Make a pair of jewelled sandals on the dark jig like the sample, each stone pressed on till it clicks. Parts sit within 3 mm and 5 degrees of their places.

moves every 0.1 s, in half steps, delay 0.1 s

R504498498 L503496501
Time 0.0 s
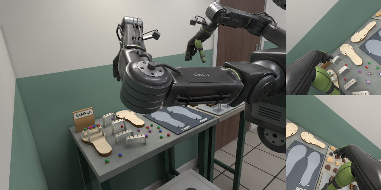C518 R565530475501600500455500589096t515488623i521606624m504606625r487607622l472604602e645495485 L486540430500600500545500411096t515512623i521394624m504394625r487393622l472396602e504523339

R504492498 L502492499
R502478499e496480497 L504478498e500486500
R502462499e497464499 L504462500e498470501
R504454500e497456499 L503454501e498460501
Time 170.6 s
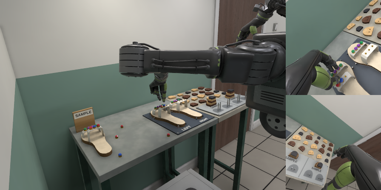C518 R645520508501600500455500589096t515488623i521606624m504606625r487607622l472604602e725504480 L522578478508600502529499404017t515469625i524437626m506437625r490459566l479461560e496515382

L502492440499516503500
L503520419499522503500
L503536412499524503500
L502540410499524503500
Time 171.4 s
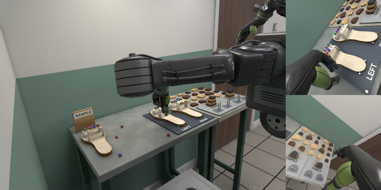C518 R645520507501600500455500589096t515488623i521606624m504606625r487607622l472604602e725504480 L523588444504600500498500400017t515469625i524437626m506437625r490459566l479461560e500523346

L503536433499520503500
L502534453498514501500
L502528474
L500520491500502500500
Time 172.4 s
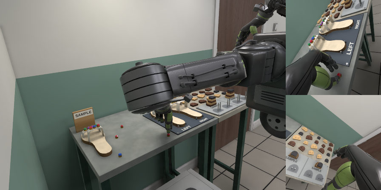C518 R645520507501600500455500589096t515488623i521606624m504606625r487607622l472604602e725504480 L524598430503600499485499401017t515469625i524437626m506437625r490459566l479461560e504524337

L499516498
L499524498
L499526498
L500520500t500495500i500507499m500505500
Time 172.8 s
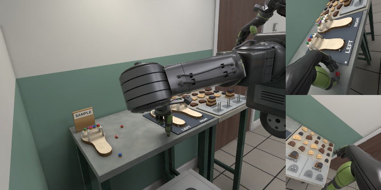C518 R645520507501600500455500589096t515488623i521606624m504606625r487607622l472604602e725504480 L523602430503600498485498401017t515469625i524437626m506437625r490459566l479461560e503524339

L500510500
L500502500t500495500i499507500m500505500
L501502497498500501500t500495500i499505500m500505500
Lt500499500m500505500
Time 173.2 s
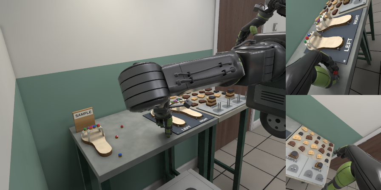C518 R645520507501600500455500589096t515488623i521606624m504606625r487607622l472604602e725504480 L523604430502600498485498401008t515466625i524443626m506442625r490459566l479461560e503524340

Lt500496499i500502499m500501500
Lt500493498i499503499m500501499r500500497l500500498
hold
L498498496t500492498i499504499m500503499l501500497
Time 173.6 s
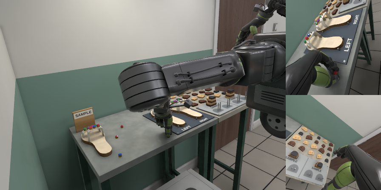C518 R645520507501600500455500589096t515488623i521606624m504606625r487607622l472604602e725504480 L523604430502600498484498401006t515465625i524444626m506443625r490459565l479461559e503524340

L499490498r500500497
L500474504l501499497
L503454514500498500500
L504446534500492500500t501493498r500499498l500499498
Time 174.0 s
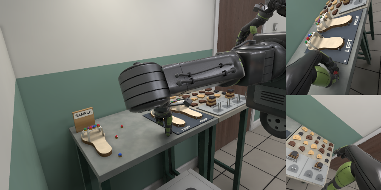C518 R645520507501600500455500589096t515488623i521606624m504606625r487607622l472604602e725504480 L523600430502600497485498401006t515464625i524445626m506443626r490459562l479460556e503524339

L507448560500486500500
Re502500499 L507452578498484501500e471484579
L506456588499482503500
L506456592501480502500
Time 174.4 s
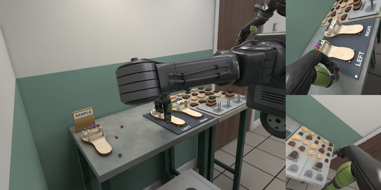C518 R645520507501600500455500589096t515488623i521606624m504606625r487607622l472604602e725504480 L524589444502600497495497400005t515464625i524445626m506443626r490459560l479460554e498521355

L509460590500480500500
L508460588500480500500
L510460587501480502500e499472591
L509474577503484501500
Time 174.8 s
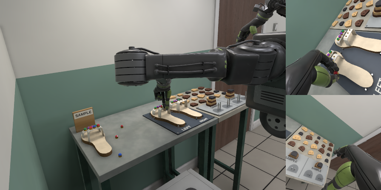C518 R645520508501600500455500589096t515488623i521606624m504606625r487607622l472604602e725504480 L526581465503600497511497401005t515464625i524444626m506443626r491459560l479460554e496516376

L506500558503488501500
L504516537500490500500
L501520515
L500514500
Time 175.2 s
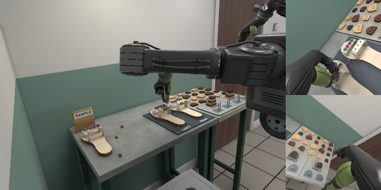C518 R645520508501600500455500589096t515488623i521606624m504606625r487607622l472604602e724505480 L527581477503600498519497402005t515464625i524444626m506443626r490459560l479460554e497516387

L500506496
hold
hold
hold
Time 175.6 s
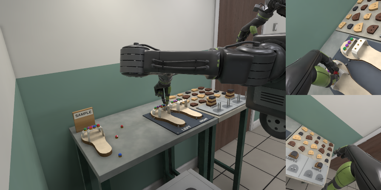C518 R645520507501600500455500589096t515488623i521606624m504606625r487607622l472604602e724505480 L527583477503600498519497402005t515464625i524444626m506443626r490459560l479460554e497516386

L500504500503500501500
L503508501504500500500
L504510498
L501508497
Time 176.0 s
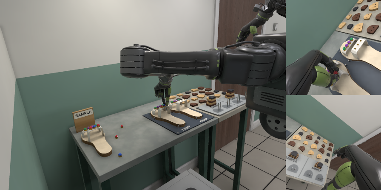C518 R645520508501600500455500589096t515488623i521606624m504606625r487607622l472604602e724505480 L527585477503600500519499402005t515464625i524444626m506443626r490459560l479460554e497518386

L499506498
hold
hold
L501498497t501495499i500503499
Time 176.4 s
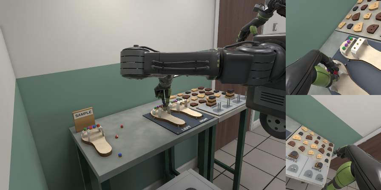C518 R645520507501600500455500589096t515488623i521606624m504606625r487607622l472604602e724505480 L527585477503600500519499402005t515464625i524445626m506443625r490459560l479460554e497518386

Lt500498500i500501500m500501500
Lt500501500i500499500m500499500
L500496500t500503500i500496500m500496500
L500494500t500505500i500495500m500494500
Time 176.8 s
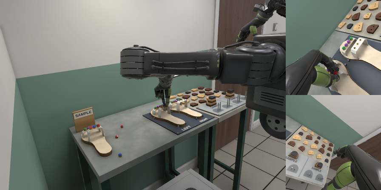C518 R645520508501600500455500589096t515488623i521606624m504606625r487607622l472604602e724505480 L527585477503600500519499402009t515466625i524443626m506442626r491459560l479460554e497518387

L500490500t500505499i499492499m500494500r500500502l500500502
L499482503501500497500t500502500i499495500m500498500r499500503
L497476506503500496500t500500499i500498500
L494484514502500495500r500500502l500500502
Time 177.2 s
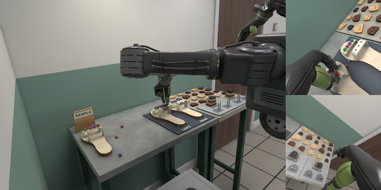C518 R645520507501600500455500589096t515488623i521606624m504606625r487607622l472604602e724505480 L527582478504600501519500402018t515470625i523437626m506437626r490459563l479460556e497517386

L494494519502500492500r500500502
L496500514t500499500r500500502l500500502
L499504503
L502510499r500501501l500501501
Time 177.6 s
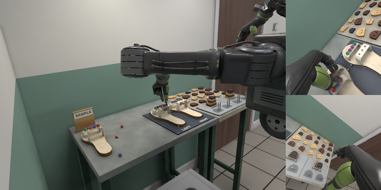C518 R645520508501600500455500589096t515488623i521606624m504606625r487607622l472604602e724505480 L526582481508600501519500402016t515469624i524437626m506438625r490459565l478460558e497517387

L503516496r500501501
L503520496e500502504
L501522497l501500501
Ll501500501
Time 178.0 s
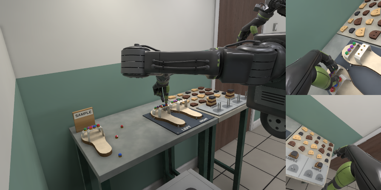C518 R645519507500600500455500589096t515488623i521606624m504606625r487607622l472604602e725504480 L526583481508600502519501402016t514468624i524437626m506438625r490460566l478461559e497517388

L499522498
Lt502501501
L498518496
L498502496
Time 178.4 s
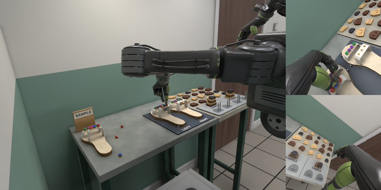C518 R645520507500600500455500589096t515488623i521606624m504606625r487607622l472604602e725504480 L526583481508600502519500402016t514469624i524437626m506438625r490460566l479461560e497517388

L498484496
L499480498
hold
Lt499500500
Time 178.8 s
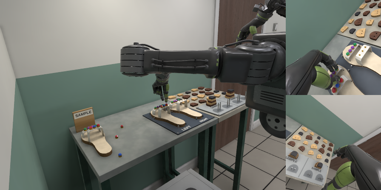C518 R645520508501600500455501589096t515488623i521606624m504606625r487607622l472604602e725504480 L526580481508600501519500402017t516469625i524437626m506438625r490460566l479461560e497516387

hold
L501496497
L501490497
L496482497
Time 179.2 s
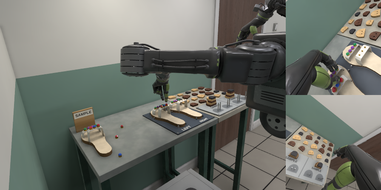C518 R645520508501600500455500589096t515488623i521606624m504606625r487607622l472604602e725504480 L526580481508600502519500402017t515469625i524437626m506438625r490460566l479461560e497516387

L479482491500496500500
L458490481498490501500
L438506472498486501500
L423520466499484503500e494508455
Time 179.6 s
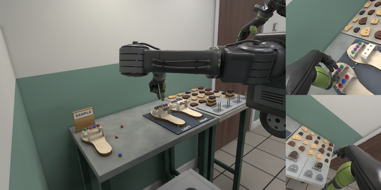C518 R645520507501600500455500589096t515488623i521606624m504606625r487607622l472604602e725504480 L518578478507600501525499403017t515469625i524437626m506438625r490460566l479461560e496516382

L415526464499482503500e496508459
L413526464498482501500e498508462
L412528463498482501500
L412528463499482503500
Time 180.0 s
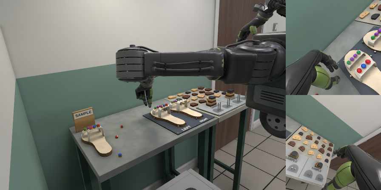C518 R645520507501600500455501589096t515488623i521606624m504606625r487607622l472604602e725504480 L498585470506600501538499408017t515469625i524437626m506438625r490460566l479461560e496518372

L412526463499482503500
L413528464499482503500
L416526465499482503500
L421526467499484503500e502504490
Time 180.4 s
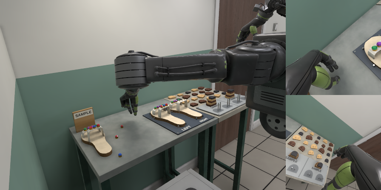C518 R645520507501600500455500589096t515488623i521606624m504606625r487607622l472604602e725504480 L479591462504600501551499414017t515469625i524437626m506438625r490460566l479461560e496521367

L435526471499486503500e500502496
L450524479501490502500
L473524487501494502500
L493518495
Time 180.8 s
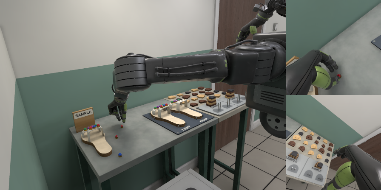C518 R645520507501600500455500589096t515488623i521606624m504606625r487607622l472604602e725504480 L467597457503600501557499418017t515469625i524437626m506438625r490460566l479461560e496522366

L502508499
L502500499
hold
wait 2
L501508497
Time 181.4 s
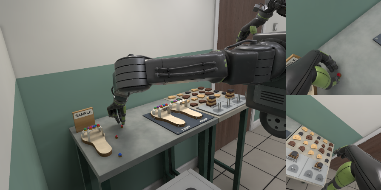C518 R645520507501600500455500589096t515488623i521606624m504606625r487607622l472604602e725504480 L467599457503600501557499418017t515469625i524437626m506438625r490460566l479461560e496523367

L500518496
L501522497
L502520499t500493500i500506500m500505500
L502514499
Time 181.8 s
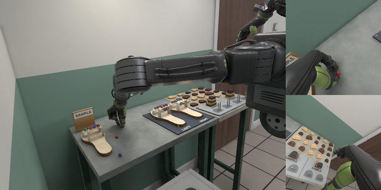C518 R645520507501600500455500589096t515488623i521606624m504606625r487607622l472604602e725504480 L467603456503600501557499418016t515469625i524438626m506438625r490460566l479461560e496524368

L502504499t500493500i500507500m500506500
Lt500493499i500507499m500505500
Lt500496499i499503499m500501499
Lt501492497i499504498m500502498r500500499l500500499
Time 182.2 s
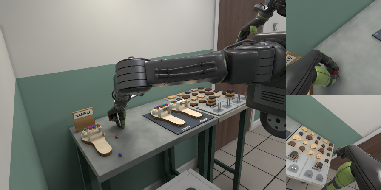C518 R645520507501600500455500589096t515488623i521606624m504606625r487607622l472604602e725504480 L467604456502600501557500418006t515465626i525444626m506443626r490460566l479461560e496524368

Li499503498r500500497l500500497
Li499503499
Lr500500497
L502490499r500500497l501499498
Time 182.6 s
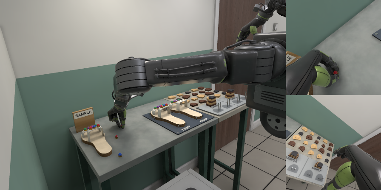C518 R645520507501600500455500589096t515488623i521606624m504606625r487607622l472604602e725504480 L467604456503600501557499418006t515464625i524444626m506443625r490460563l479461557e496524368

L502478499
L505454502
L515434503m500503499r500499499l500500499
L539424513
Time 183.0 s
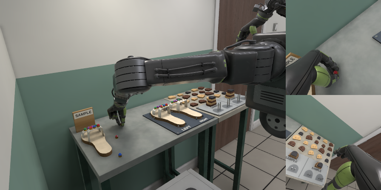C518 R645520508501600500455501589096t515488623i521606624m504606625r487607622l472604602e725504480 L468597457503600501557499418005t515463625i524443626m506442625r490460561l479460555e496522365

L563428525498500501500e500478504
L583448533e500476521
L595470538
L600480540
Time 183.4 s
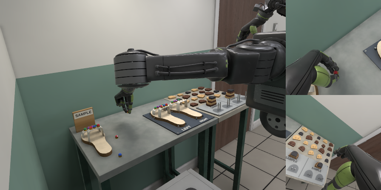C518 R645520507501600500455500589096t515488623i521606624m504606625r487607622l472604602e725504480 L482585463502600501558499418005t515463625i524443626m506443625r490459560l479460555e496518369

L601480541
L601484541
L600484540
L600484540e510486574
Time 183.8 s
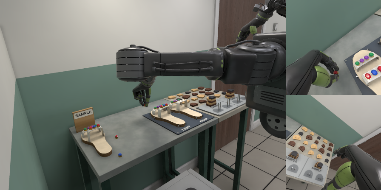C518 R645520507501600500455500589096t515488623i521606624m504606625r487607622l472604602e725504480 L505581472502600501558499418005t515463625i524443626m506443625r490459560l479460555e496517381

L598484541e514484578
L598484541e521482582
L600484540
L598482539
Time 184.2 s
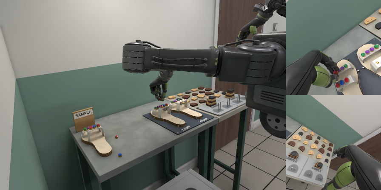C518 R645520508501600500455501589096t515488623i521606624m504606625r487607622l472604602e725504480 L527578482502600501558499418005t515463625i524443626m506443625r490459560l479460555e500513399

L594486536
L578504531e536498572
L557524522e533506557
L531528511
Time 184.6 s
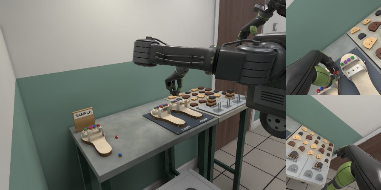C518 R645520508501600500455500589096t515488623i521606624m504606625r487607622l472604602e725504480 L546578490503600501558499418005t515463625i524443626m506443625r490459560l479460555e508513415

L510524502
L501510497
hold
hold
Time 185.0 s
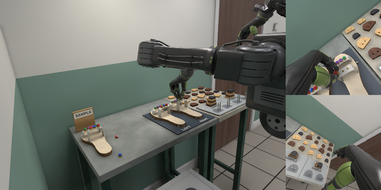C518 R645520508501600500455500589096t515488623i521606624m504606625r487607622l472604602e725504480 L548582491503600500558499418005t515463625i524443626m506443625r490459560l479460555e509515417

L499498498
hold
Lt502494498i499505498
hold
L496498497
hold
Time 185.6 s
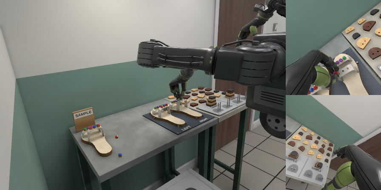C518 R645520508501600500455500589096t515488623i521606624m504606625r487607622l472604602e725504480 L548582491503600501557499418005t515464624i524444626m506443625r490459560l479460555e509515416

hold
hold
L504506498
L504514500502500499500
L503516501
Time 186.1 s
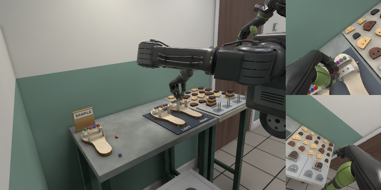C518 R645520508501600500455500589096t515488623i521606624m504606625r487607622l472604602e725504480 L548583491503600501557499418005t515464624i524444626m506443625r490459560l479460555e509516417

L501512497
hold
hold
hold
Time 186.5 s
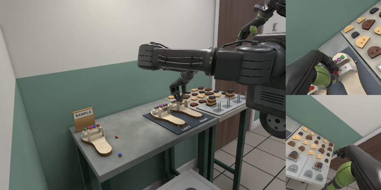C518 R645520508501600500455500589096t515488623i521606624m504606625r487607622l472604602e725504480 L549585491503600501557499418005t515464624i524444625m506443625r490459560l479460555e509517417

L499498498t500497500i499502500m500501500
Lt499500500i500501500m500501500
Lt500502500i500498500m500498500
L499496498t500504500i500496500m500496500
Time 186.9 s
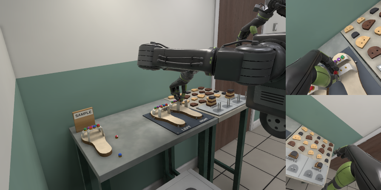C518 R645520508501600500455500589096t515488623i521606624m504606625r487607622l472604602e725504480 L549585492503600501557499418007t515465625i524443626m506443625r490459560l479460555e509517417

L499494498i500495500m500495500
L499488498t500503500
L496482500501500497500i500497500r500500502l500500502
L492478506503500496500r500500503l500501503
